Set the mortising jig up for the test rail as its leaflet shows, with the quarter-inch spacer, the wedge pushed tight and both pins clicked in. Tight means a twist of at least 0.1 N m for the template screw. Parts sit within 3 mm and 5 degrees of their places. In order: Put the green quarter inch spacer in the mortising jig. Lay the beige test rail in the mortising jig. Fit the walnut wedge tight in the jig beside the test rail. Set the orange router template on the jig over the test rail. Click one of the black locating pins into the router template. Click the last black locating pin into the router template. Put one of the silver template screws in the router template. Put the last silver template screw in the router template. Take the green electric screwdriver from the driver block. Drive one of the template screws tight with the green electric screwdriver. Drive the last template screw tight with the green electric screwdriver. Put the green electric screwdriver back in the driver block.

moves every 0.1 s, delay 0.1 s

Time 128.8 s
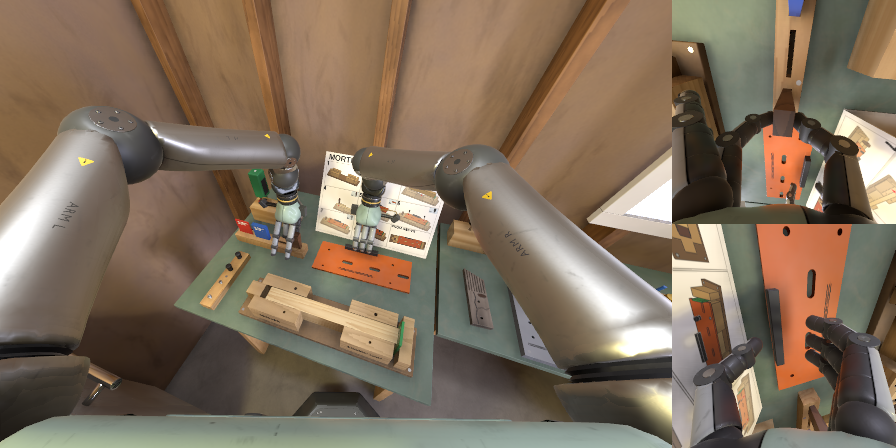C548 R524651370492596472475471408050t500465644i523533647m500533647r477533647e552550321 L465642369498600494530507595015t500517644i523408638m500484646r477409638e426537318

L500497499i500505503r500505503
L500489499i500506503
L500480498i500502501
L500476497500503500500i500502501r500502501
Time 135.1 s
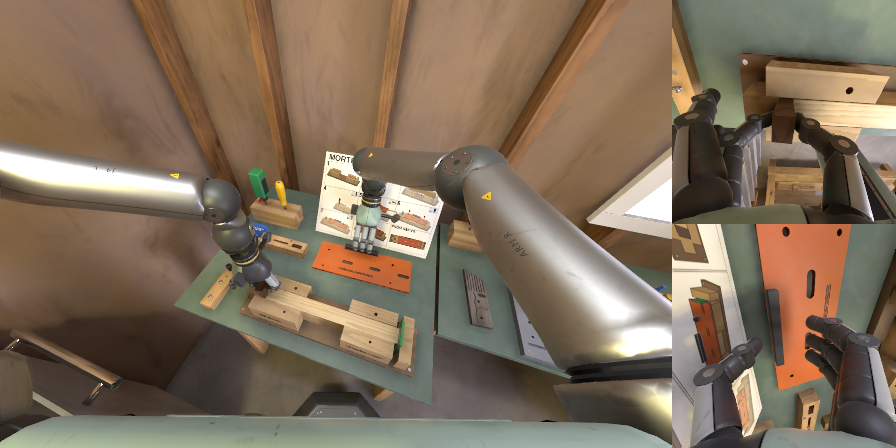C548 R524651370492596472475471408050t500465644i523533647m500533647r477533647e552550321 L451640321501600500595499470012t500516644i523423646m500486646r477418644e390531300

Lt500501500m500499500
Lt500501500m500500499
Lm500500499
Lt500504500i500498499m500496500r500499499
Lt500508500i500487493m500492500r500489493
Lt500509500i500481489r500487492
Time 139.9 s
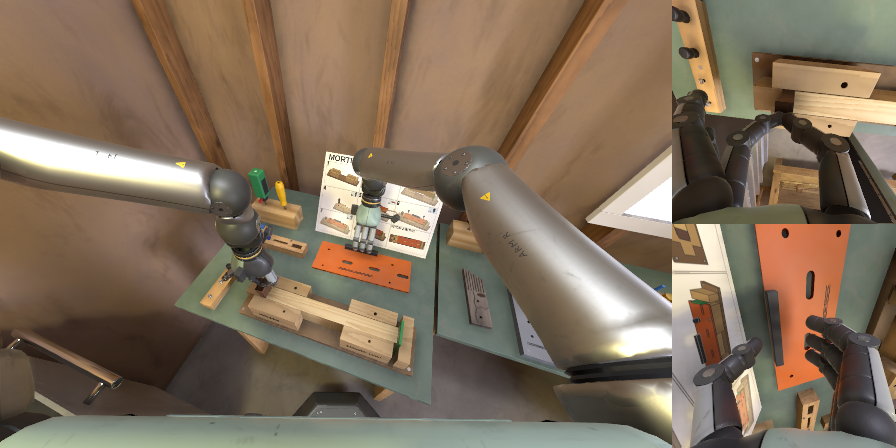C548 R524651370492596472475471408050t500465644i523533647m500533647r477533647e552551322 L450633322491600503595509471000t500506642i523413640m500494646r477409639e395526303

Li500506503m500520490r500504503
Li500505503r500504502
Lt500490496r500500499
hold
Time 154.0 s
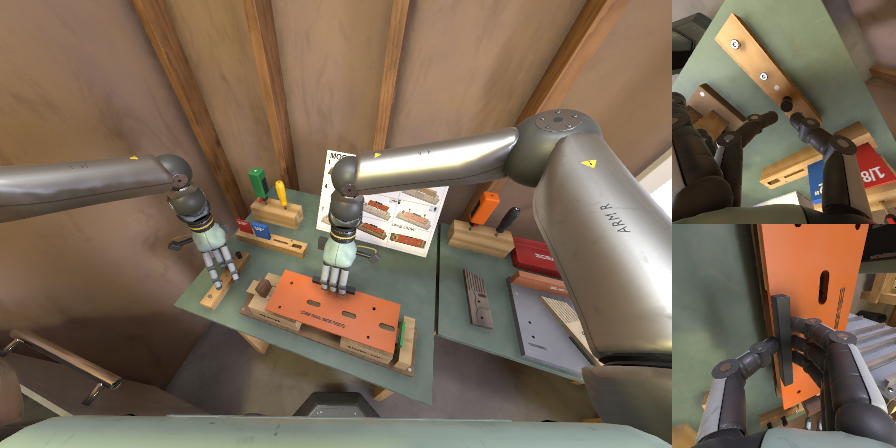C548 R501635322490594467473465410009t500486644i523513647m500513647r477512647e572538319 L414645346504600493454508588013t500516645i523398629m500485646r477404634e379541292

R506508497
R506506498
R504503498
R503502498
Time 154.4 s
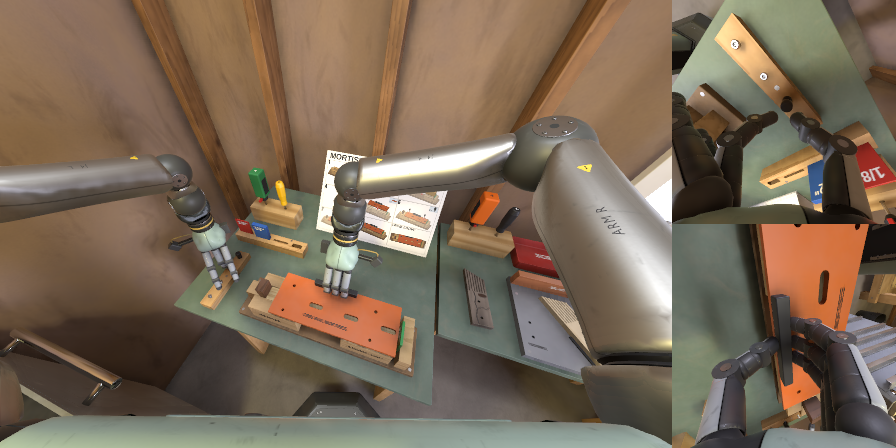C548 R502639322490593465472464411009t500486644i523513647m500513647r477512647e573540320 L414645346504600493454508588013t500516645i523398629m500485646r477404634e379541292

R502501498
hold
R501499499
hold
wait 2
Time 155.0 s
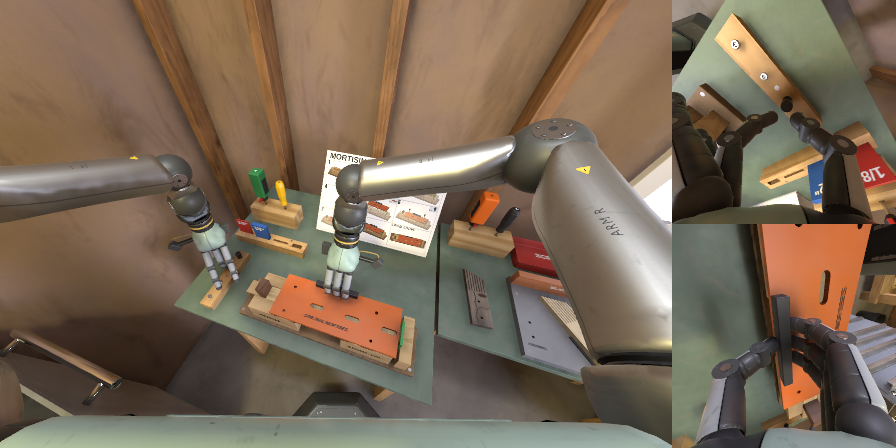C548 R503640322490593465472464411009t500486644i523513647m500513647r477512647e573541320 L414645346504600493454508588013t500516645i523398629m500485646r477404634e379541292

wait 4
R501500499t500515493i500489495m500489495r500489495
R501499499t500504499i500497499m500497499r500497499
Rt500499500i500501500m500501500r500501500
hold
Rt500499500i500501500m500501500r500501500
hold
Rt500496500i500503500m500503500r500503500
Rt500491500i500508499m500508499r500509499
Rt500488500
Rt500493501
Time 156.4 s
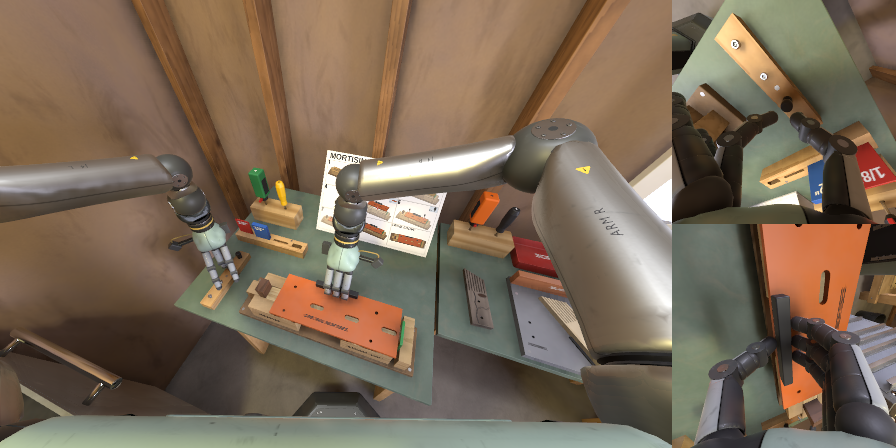C548 R503640322490593465472464411018t500481644i523517647m500517647r477517647e573541320 L414645346504600493454508588013t500516645i523398629m500485646r477404634e379541292

Rt500498500m500503500r500503500
R501498498 Lt500502500m500498500
R501490498t500501500 L501500499t500506500m500494500
R502481499501500500500 L501501499t500509500m500491500
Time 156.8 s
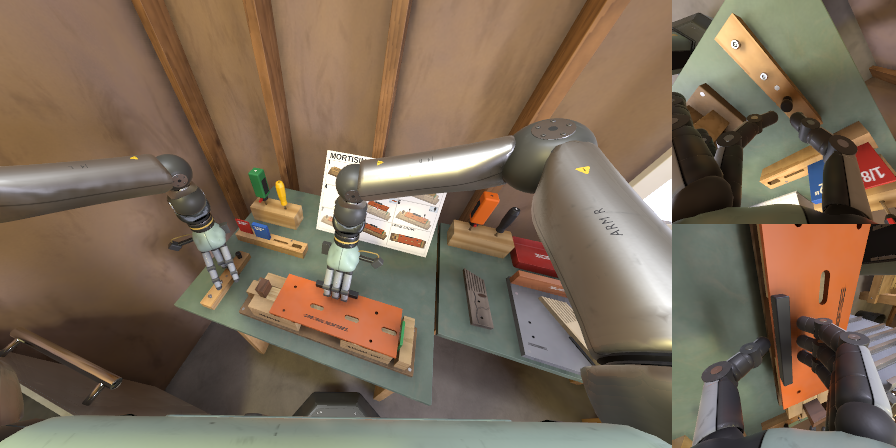C548 R503640321490593465472464411030t500475645i523523646m500523646r477523646e573541320 L414645346504600493454508588014t500516645i523398629m500485647r477404634e379541292

R507475498502497500500 L501502499t500509500m500492500
R515473496503495499500 L501502498t500506500
R527474495505492499500 L501502498
R538476493506490499500 L501502499
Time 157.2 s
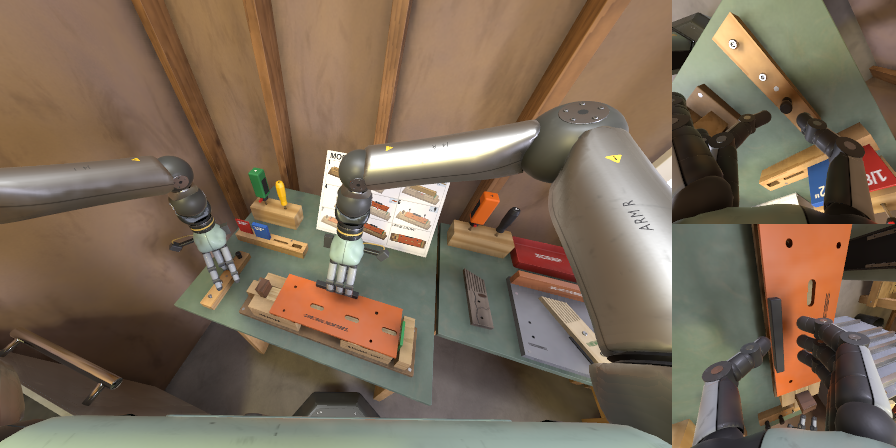C548 R506630321492594467475466409030t500475645i523523646m500523646r477523646e577534318 L414646346504600493454508588030t500525645i523398629m500477647r477404634e379542292

R545477492506489499500 L501502499
R545480492506489499500e531477482 L502502499
R545483492506490499500 L501502499
R545484492506490499500 L500503499
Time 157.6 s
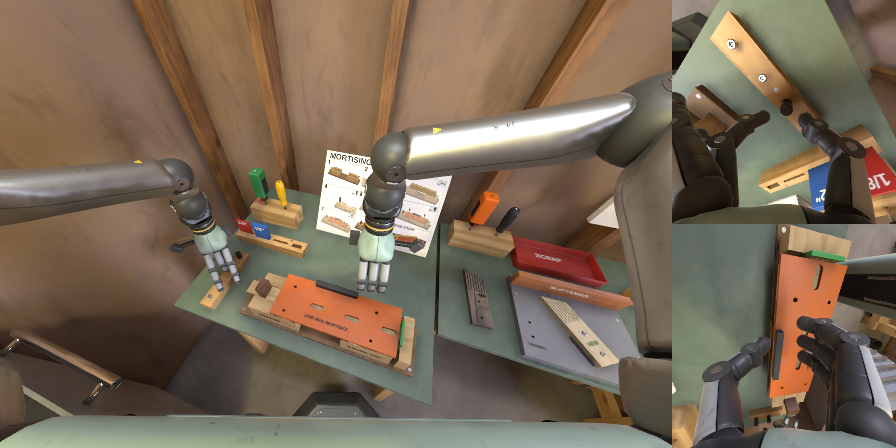C548 R521621319496597475488475404030t500475645i523523646m500523646r477523646e591524311 L414648346504600493454508588032t500526645i523398629m500476647r477404634e379543293

R546485492506489499500e532480473 L500507498
R547485492506489499500e532476468 L501511499
R547485491506489500500e535484466 L501510499
R547486492506489500500e539493464 L501508499
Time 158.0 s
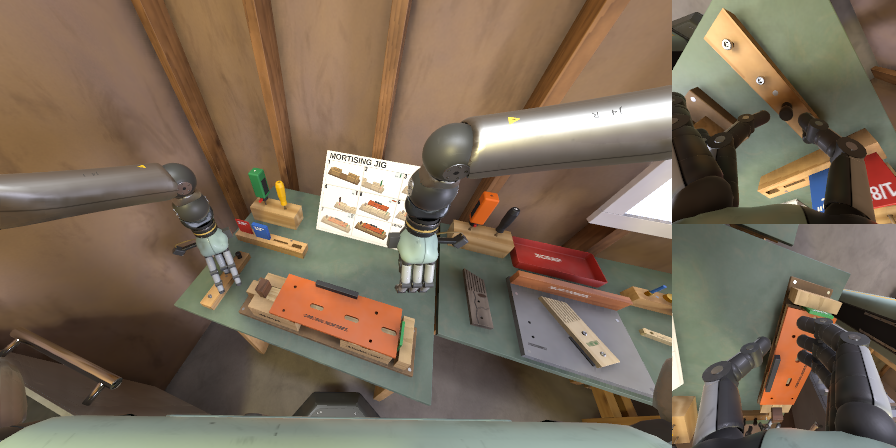C548 R543614316501599485506485401030t500475645i523523646m500523646r477523646e607515299 L414651346503600493454508588032t500526645i523398629m500476647r477404634e380544293

R546487492506490500500
R545488492506490501500
R538491493505491501500
R529495494504494500500
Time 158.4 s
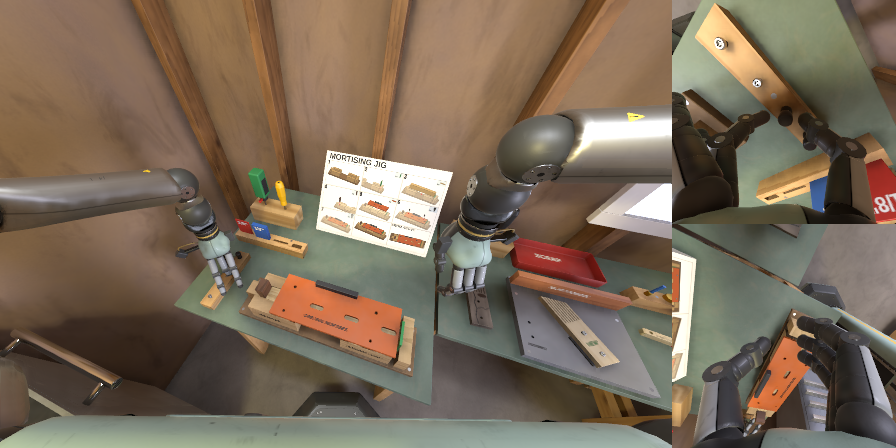C548 R563608314500600495522495402030t500475645i523523646m500523646r477523646e625515282 L414654346503600493454508588032t500526645i523398629m500476647r477404634e380546294

R519499496503496500500 L500500499
R511501497502497500500
R505501499
R501500499500500499500
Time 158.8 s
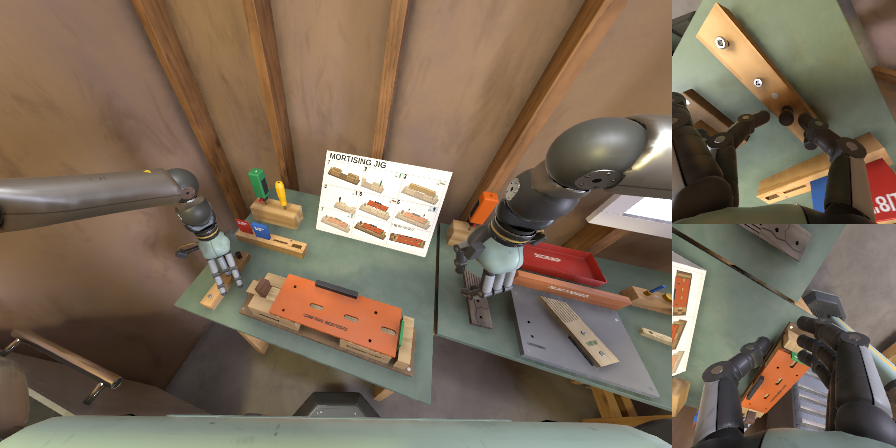C548 R573608312499600500529500404030t500475645i523523646m500523646r477523646e632520273 L414654346503600493454508588032t500526645i523398629m500476647r477404634e380546294

hold
hold
hold
hold
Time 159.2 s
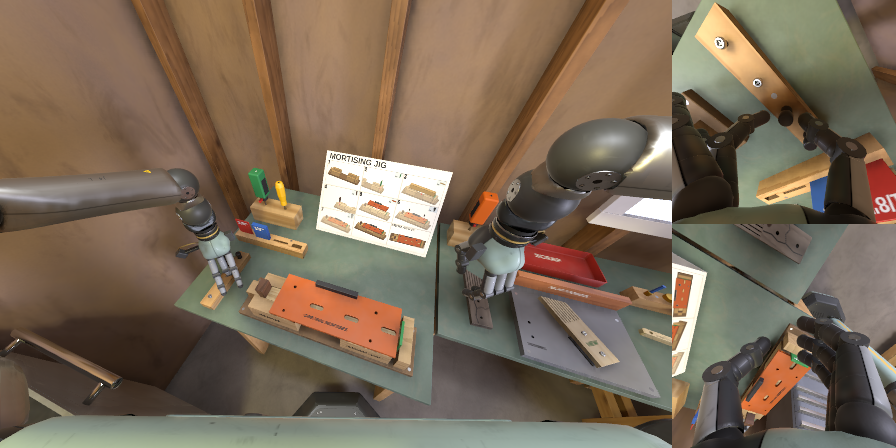C548 R573608312500600500529500404030t500475645i523523646m500523646r477523646e632520273 L414654346503600493454508588032t500526645i523398629m500476647r477404634e380546294

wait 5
L500499499
hold
hold
L499499500t500497500m500503500r500494495
Lt500494499i500501501m500509498r500495495
Lt500499500i500499500m500501500r500494495
L500499499t500496499i500500501m500506498r500497497
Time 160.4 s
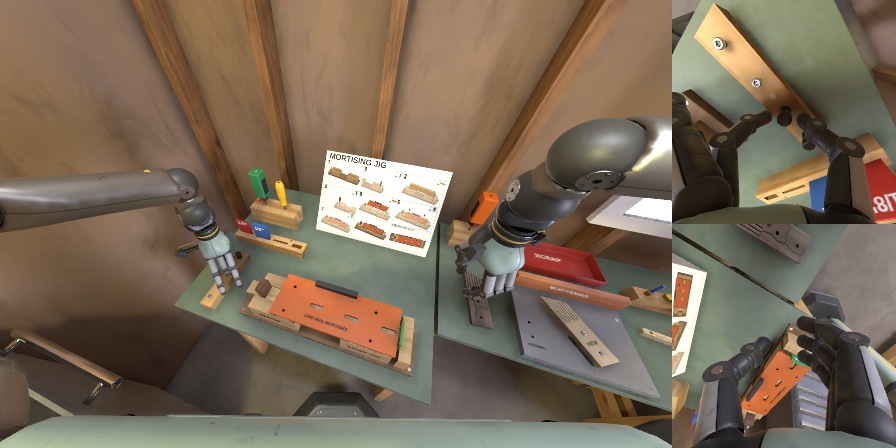C548 R573608312500600500529500404030t500475645i523523646m500523646r477523646e632520273 L413654346503600493454508588025t500523645i523398629m500480646r477400632e380546294

Lt500500501i500500499m500497501
Li500501500m500498501
Li500499499
Lt500501500
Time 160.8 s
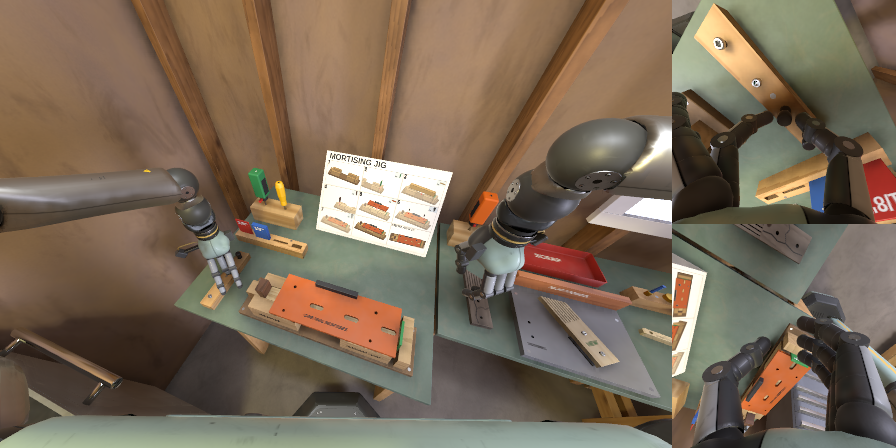C548 R573608312500600500529500404030t500475645i523523646m500523646r477523646e632520273 L413654346503600493454508588026t500523645i523398629m500479647r477398629e380546294

L499499499
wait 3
Lt500496500m500504500
Lt500495500m500505500
Lt500495500m500505500
Lt500495500m500505500
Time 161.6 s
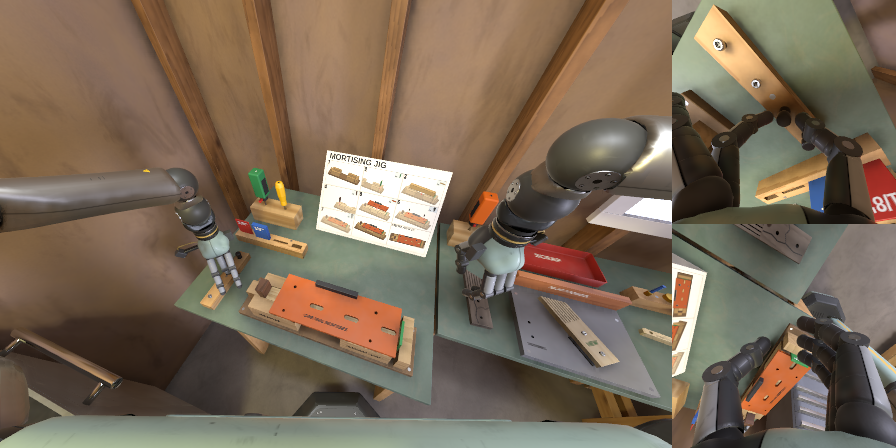C548 R573608312500600500529500404030t500475645i523523646m500523646r477523646e632520273 L413654346503600493454508588023t500521645i523397629m500481647r477398629e380546294

Lt500495500m500505500
Lt500495500m500505500
Lt500499499m500502499
Lt500492497i500503503m500514494r500503502
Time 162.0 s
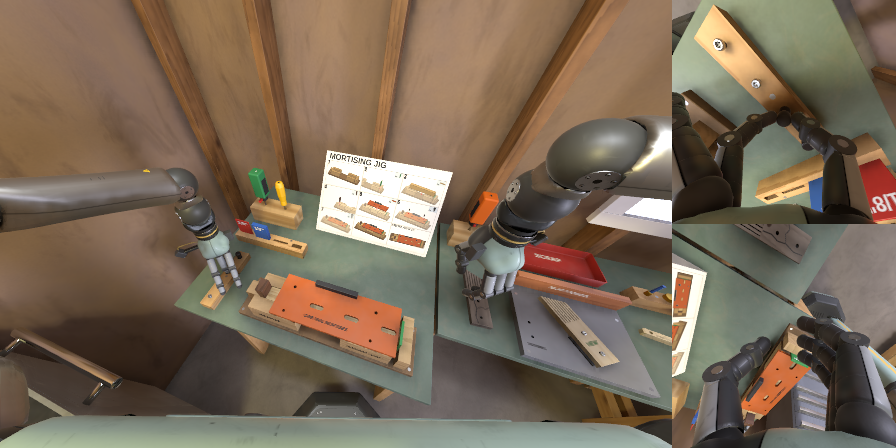C548 R573608312500600500529500404030t500475645i523523646m500523646r477523646e632520273 L413654346503600493454508588014t500517645i523397629m500485647r477398629e380546294

Lt500485493i500506505m500525487r500506505
Lt500479490i500506505m500531483r500506505
Li500506505m500529484r500506505
Li500506505m500529484r500506505
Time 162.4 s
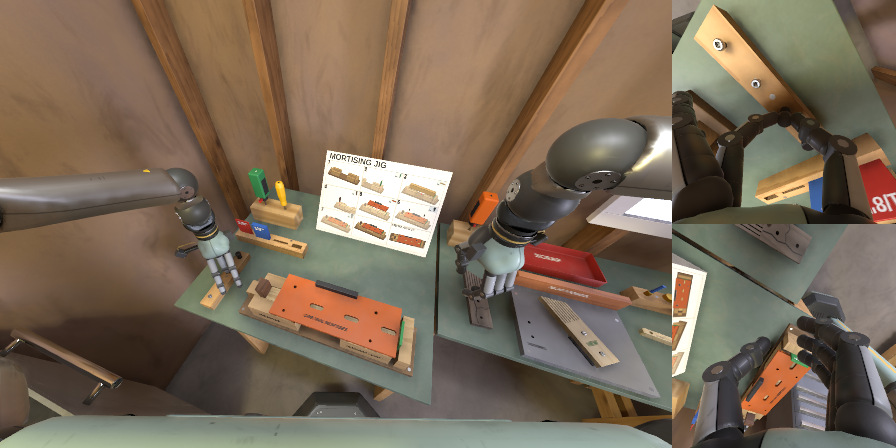C548 R573608312500600500529500404030t500475645i523523646m500523646r477523646e632520273 L413654346503600493454508588011t500516644i523402633m500487646r477403634e380546294

Li500507505r500507505
Li500507505r500507504
Li500507504r500507504
L500495499i500507504r500507504
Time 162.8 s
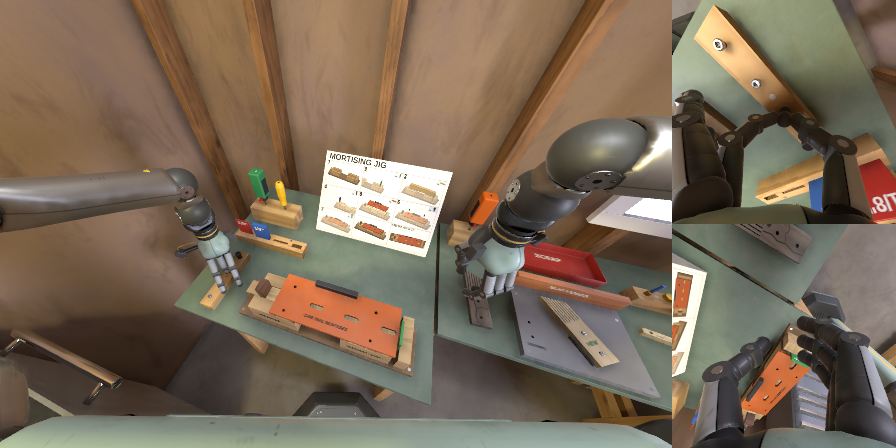C548 R573608312500600500529500404030t500475645i523523646m500523646r477523646e632520273 L413654346503600493454508588011t500516644i523410639m500487646r477411639e380546294

L500489499i500506504r500507504
L500483499i500507504r500507504
L501481499r500507503
L505478498500504500500i500502501
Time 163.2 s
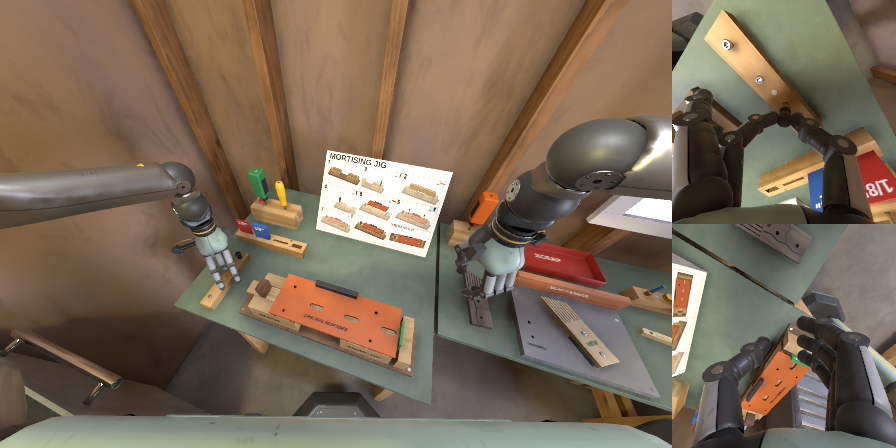C548 R573608312500600500529500404030t500475645i523523646m500523646r477523646e632520273 L413649346504600493454508588011t500516644i523417643m500487646r477418643e379544293

L511473496500508500500i500501500
L521469493500512500500
L530468490500515500500e510481506
L537471488500516500500i500502501
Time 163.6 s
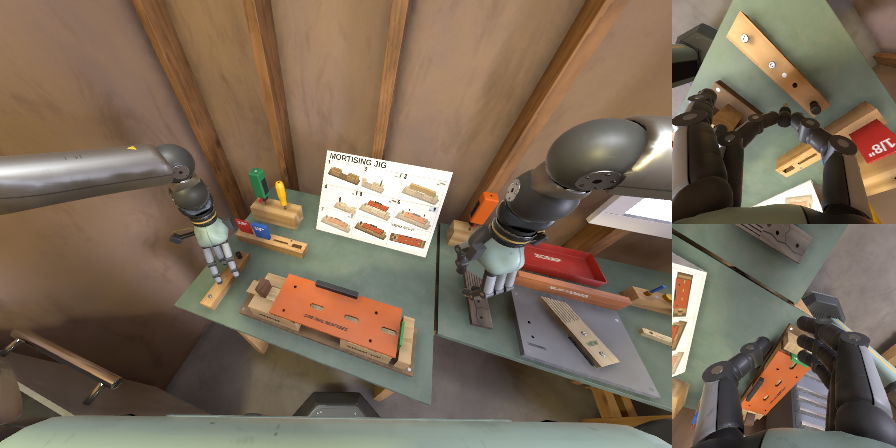C548 R573608312500600500529500404030t500475645i523523646m500523646r477523646e633520273 L420637345503600493467507594011t500516644i523419644m500487646r477423645e380539292

L541476486499516500500
L544482484499516500500
L545488484500515500500e524485516
L546493482500515500500e527481516
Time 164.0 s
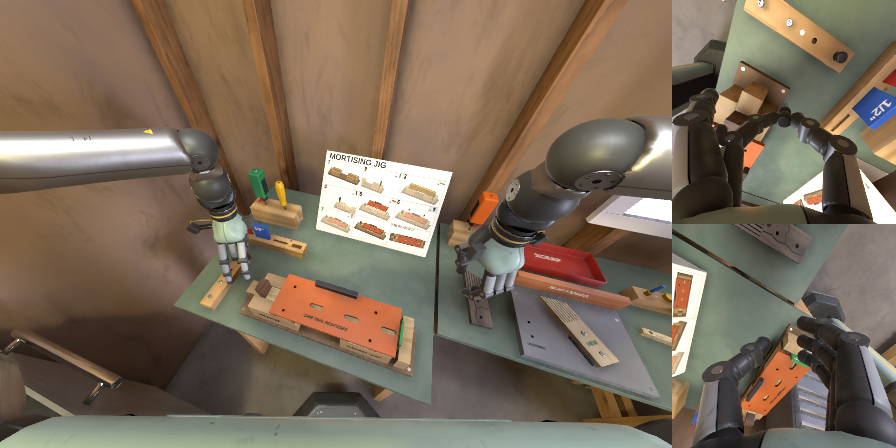C548 R573608312500600500529500404030t500475645i523523646m500523646r477523646e632520273 L438628339501600493491507599011t500516644i523421645m500487646r477423645e385532297

L546497480500516500500e529486517
L544500479499515500500e529495518
R499499499 L543502478499515499500e529498517
L538504479500514499500
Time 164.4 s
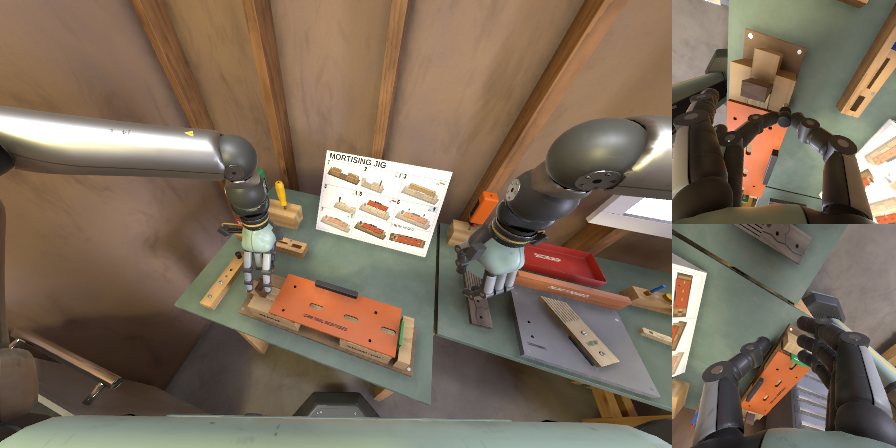C548 R573608312500600500529500404030t500475645i523523646m500523646r477523646e632520273 L458627331498600492514508599011t500516644i523421645m500487646r477423645e397526304

L530504482500511499500
L521505486500508500500
L512505490500505500500
L506503495500503499500
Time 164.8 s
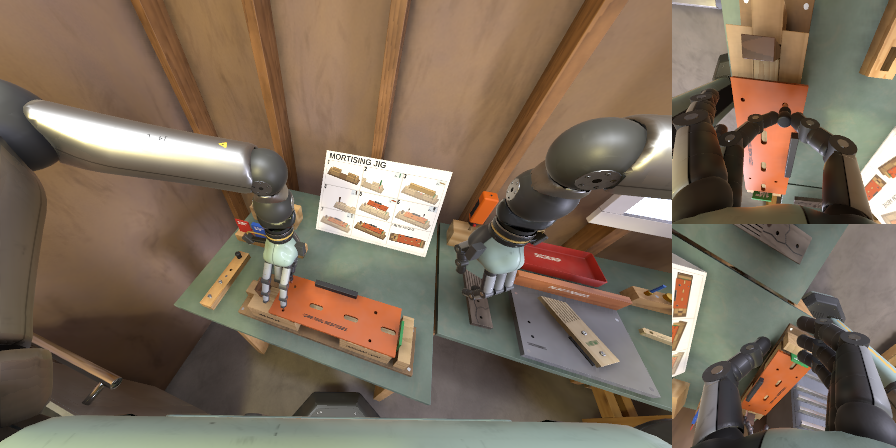C548 R573608312500600500529500404030t500475645i523523646m500523646r477523646e632520273 L470629325497600493529508595011t500516644i523421645m500487646r477423645e407526310

hold
L499500499
hold
hold
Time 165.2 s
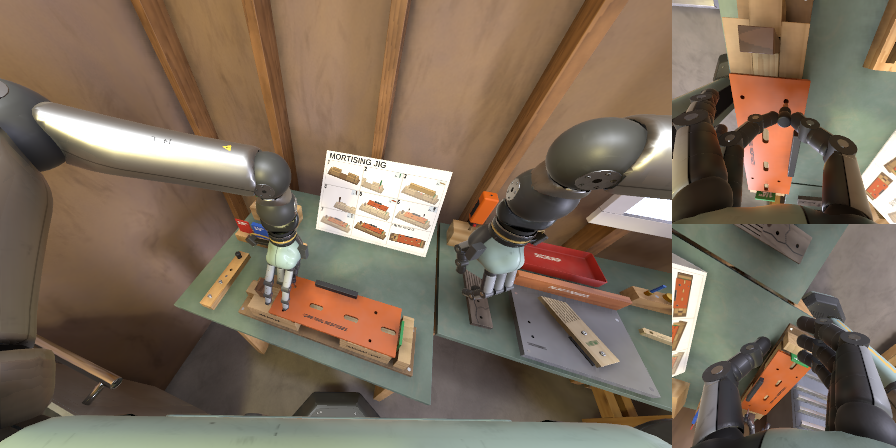C548 R573608312500600500529500404030t500475645i523523646m500523646r477523646e632520273 L471630324498600493530508595011t500516644i523421645m500487646r477423645e408527310

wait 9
L499503498
L499506498
L499506499
L499504500
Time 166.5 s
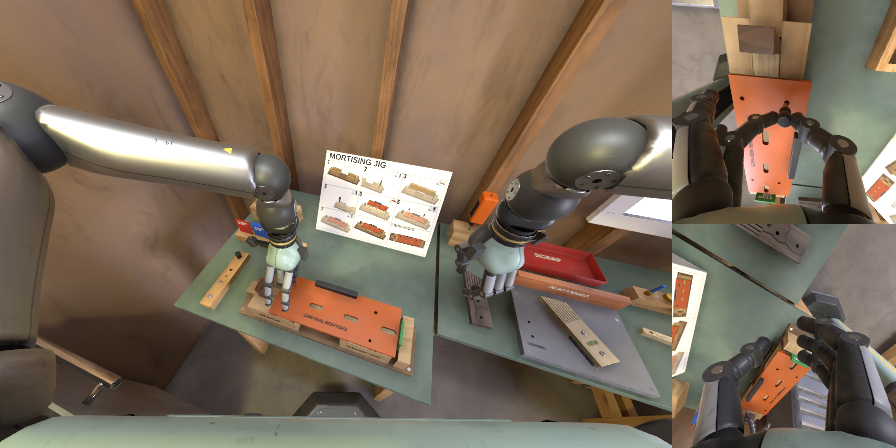C548 R573608312500600500529500404030t500475645i523523646m500523646r477523646e632520273 L471631324498600493530508595011t500516644i523421645m500487646r477423645e408528311

L499506499
L499508498
L499506498
hold
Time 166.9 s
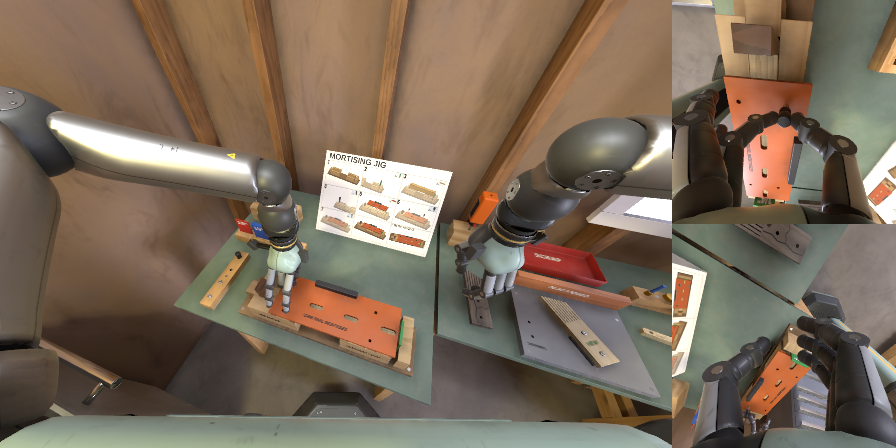C548 R573608312500600500529500404030t500475645i523523646m500523646r477523646e632520273 L471634324498600493530507595011t500516644i523421645m500487646r477423645e409530311

hold
L499504499
L499508499
L498510498
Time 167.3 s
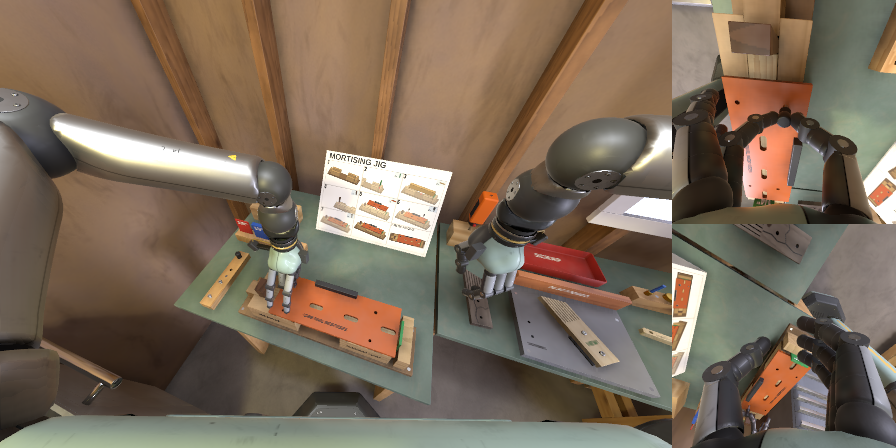C548 R573608312500600500529500404030t500475645i523523646m500523646r477523646e632520273 L471635324498600493530507595011t500515644i523421645m500487646r477423645e409530312

L499509498
L499509498
L498510498
L498508499
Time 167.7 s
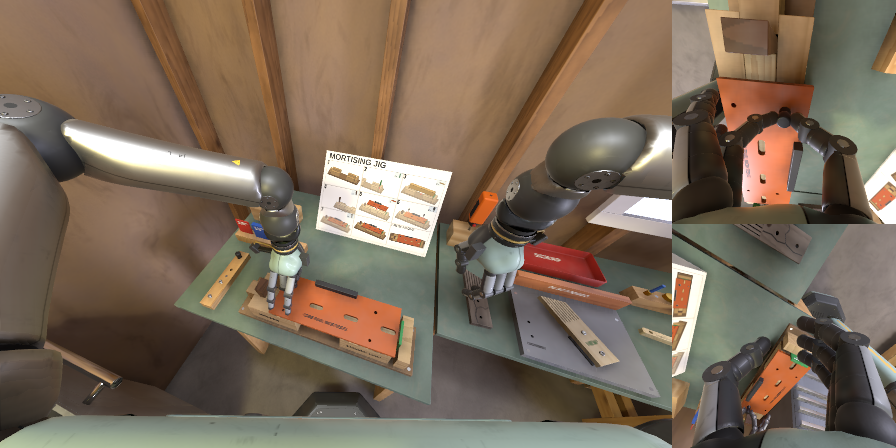C548 R573608313500600500529500404030t500475645i523523646m500523646r477523646e632520273 L471638324498600493530507595011t500515644i523421645m500487646r477423645e409532313

L498507498
hold
hold
hold
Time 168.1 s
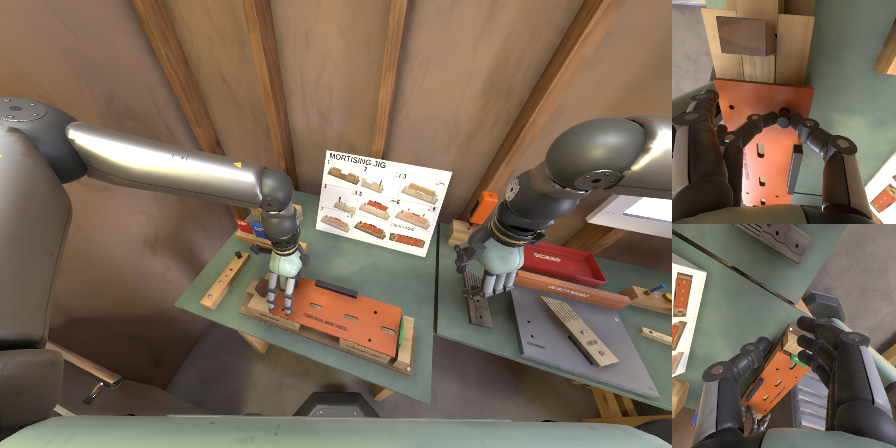C548 R573608313500600500529500404030t500475645i523523646m500523646r477523646e632520273 L471639325498600493530507595011t500515644i523421645m500486645r477423645e409533313

L498503498t500490497m500516494
L498500498t500501500m500501500
L498499498m500499500
hold
Lt500500499
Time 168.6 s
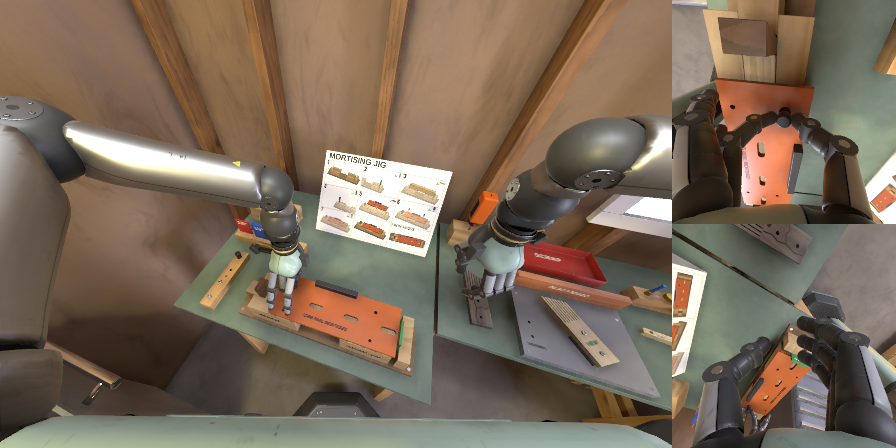C548 R573608312500600500529500404030t500475645i523523646m500523646r477523646e632520273 L471638324498600493530508595015t500517644i523421645m500484646r477423645e409532312

Lt500501500i500498499m500499500r500498499
Lt500505500i500497499m500495500r500497499
Lt500509500i500487493m500491500r500486493
Lt500511500i500484490r500483491
Lt500506501i500485489r500484490
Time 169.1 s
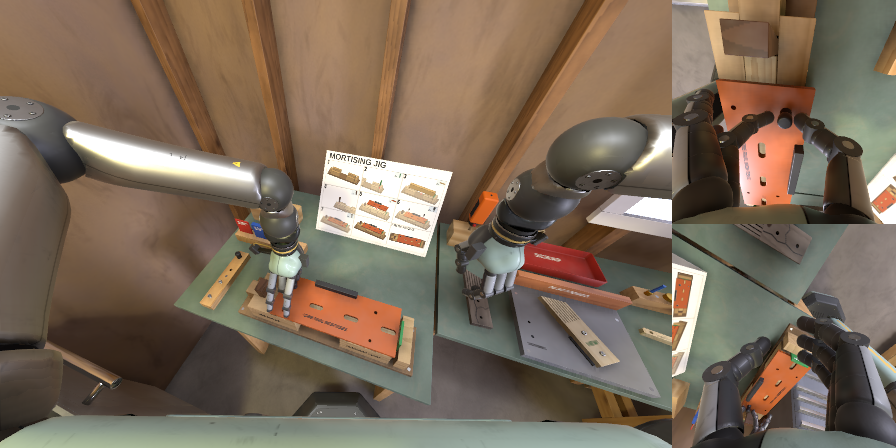C548 R573608312500600500529500404030t500475645i523523646m500523646r477523646e632520273 L470638324498600493530508595025t500522644i523414642m500479646r477415642e409532312

L500498499t500502501i500488491r500489492
L500490499i500491493m500499501
L497481501500499500500r500497497e499487496
L487477507500495500500i500498498r500496497e490484491
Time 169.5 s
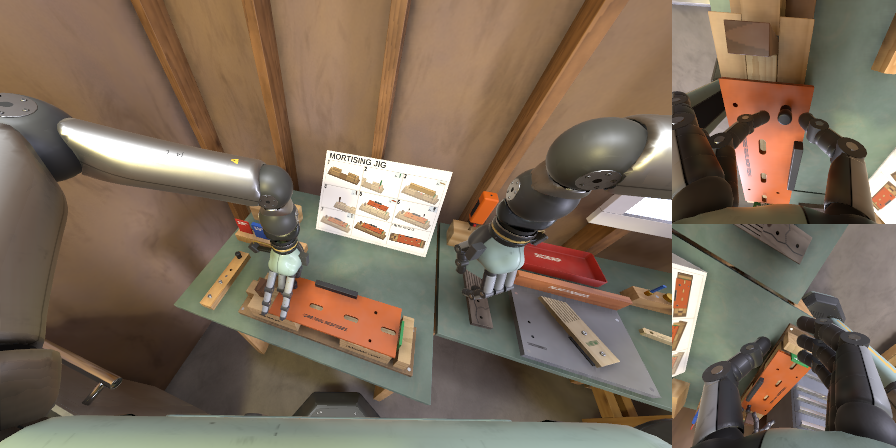C548 R573608312500600500529500404030t500475645i523523646m500523646r477523646e632520273 L471635324498600493530508595033t500526645i523399631m500475646r477403634e409531312

L477478515500490500500
L467486521500488500500r500497497
L460493525500486500500i500497497r500496497
L456499527500486500500r500496496
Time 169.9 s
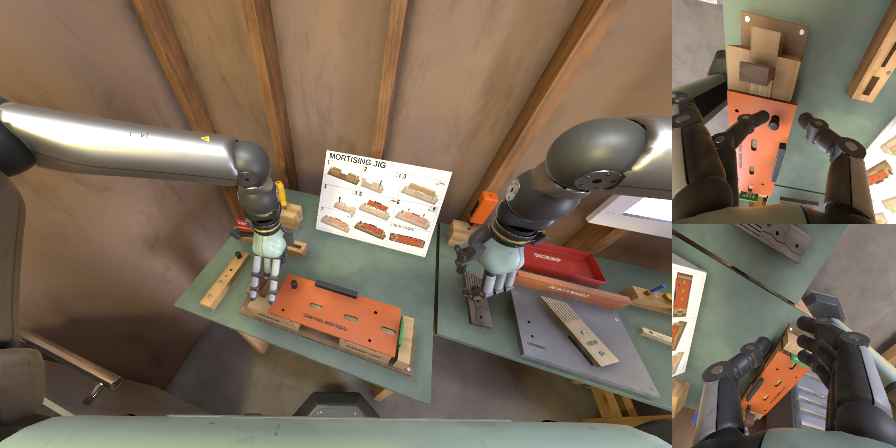C548 R573608312500600500529500404030t500475645i523523646m500523646r477523646e632520273 L459628332499600492516508598033t500526645i523401632m500475647r477403634e401526307

L457503526500486500500i500496496r500494495
L458508525500485501500r500496496
L459511525501484501500i500498498r500496496e488508494
L460514524501484500500e491509496
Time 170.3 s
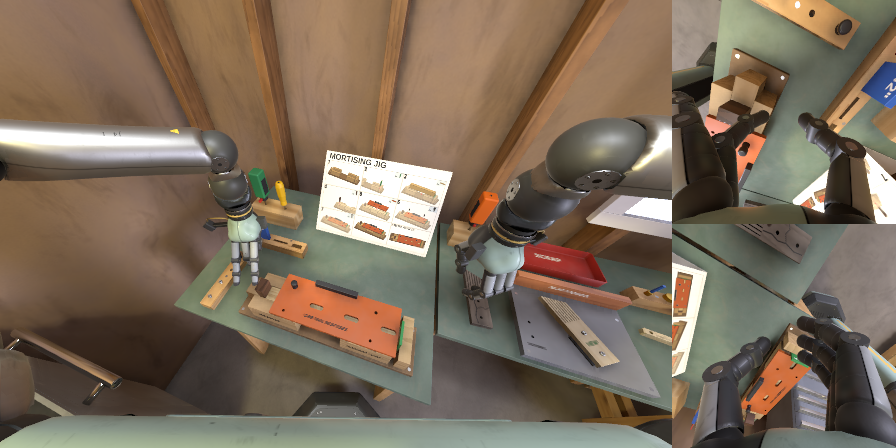C548 R573608312500600500529500404030t500475645i523523646m500523646r477523646e632520273 L441630343501600492493508599033t500526645i523400632m500475647r477400631e392529302

L460516524501484500500
L462520523501484500500
L463524522501483501500
L471527517501484501500
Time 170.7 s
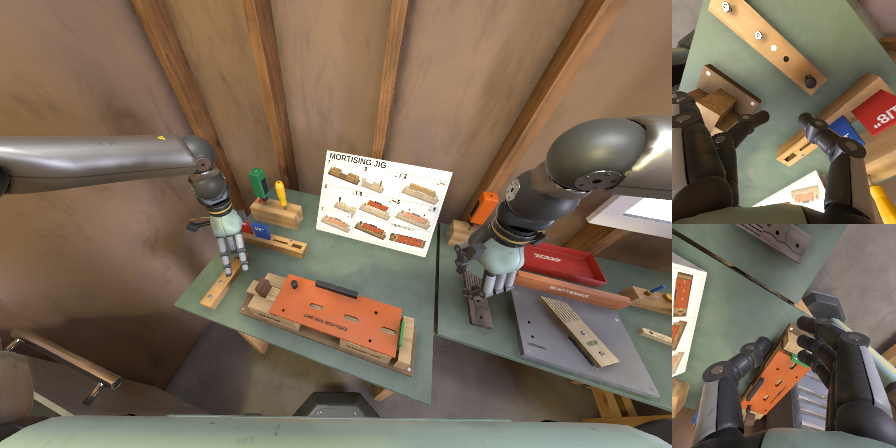C548 R573608312500600500529500404030t500475645i523523646m500523646r477523646e632520273 L424639353503600493469508595033t500526645i523401632m500475647r477398629e388535300

L480528512501487500500
L490524506501493500500
L497520501500497500500e502518504
L501513499e501514503
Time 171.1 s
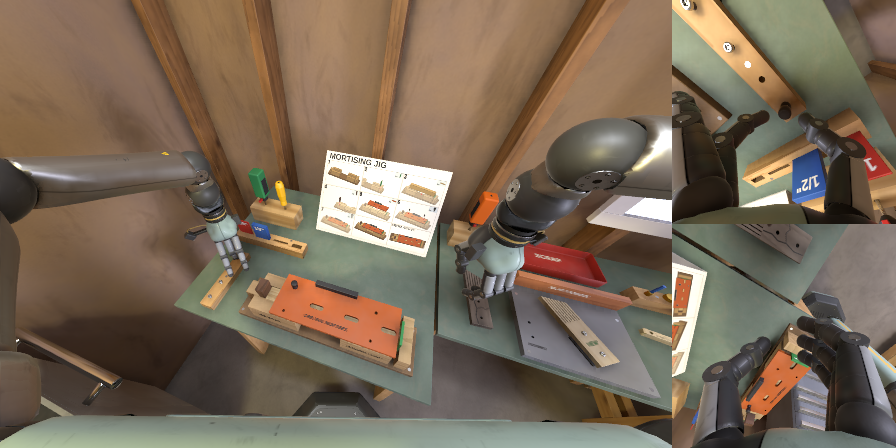C548 R573608312500600500529500404030t500475645i523523646m500523646r477523646e632520273 L417650358504600493454508589033t500526645i523401632m500475647r477398629e389542302

L500508499
L500503499
L500501499
hold
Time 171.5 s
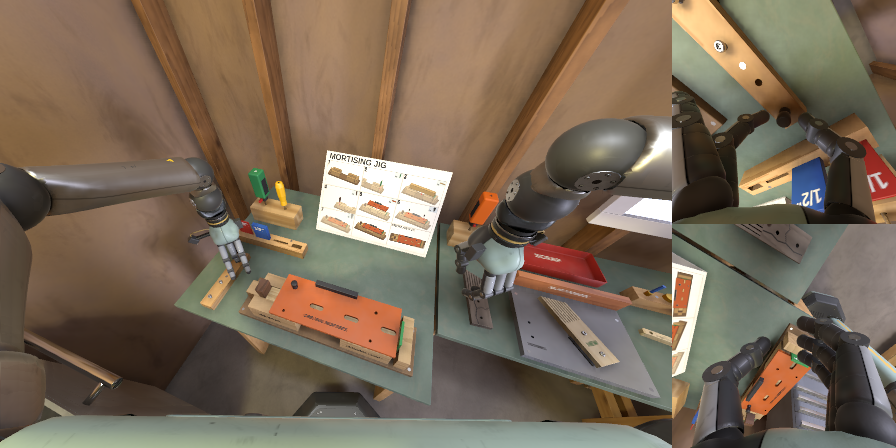C548 R573608312500600500529500404030t500475645i523523646m500523646r477523646e632520273 L416654358504600493454508588033t500526645i523401632m500475647r477398629e389546302

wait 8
L501500499t500499500m500501500
L502500499t500494498m500510497r500501501
Lt500498500m500502500r500499500
Lt500495499m500507498r500500501
L500499498t500489497i500500499m500514495r500504504
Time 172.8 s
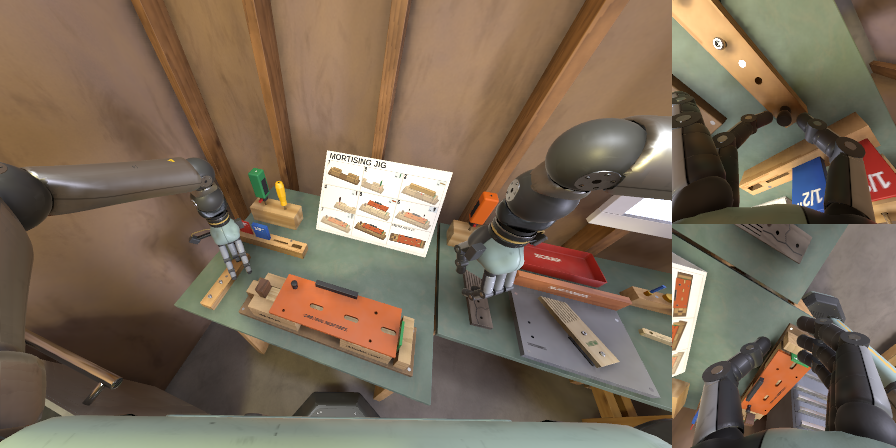C548 R573608312500600500529500404030t500475645i523523646m500523646r477523646e632520273 L417654358504600493454508588025t500523644i523401632m500481646r477398629e389547303

Lt500500501i500496496m500498501r500501500
Lt500501501i500496496m500497502
Lt500500501i500495496m500500501
Lt500490496i500498498m500516494r500499499
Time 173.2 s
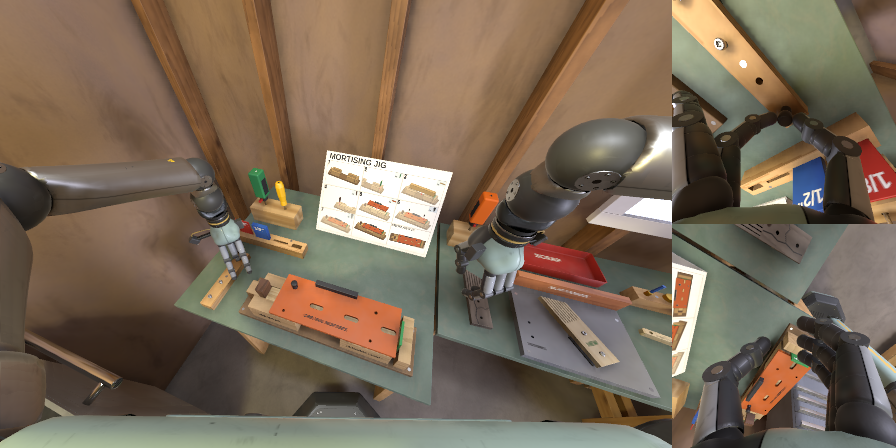C548 R573608312500600500529500404030t500475645i523523646m500523646r477523646e632520273 L417654358504600493454508588017t500519644i523402634m500485645r477400632e389547302

Lt500481492i500502501m500528487r500502501
Lt500501501i500497497m500497502r500495496
Lt500495499i500496497m500506499r500496496
Lt500487495i500497497m500517492r500497498
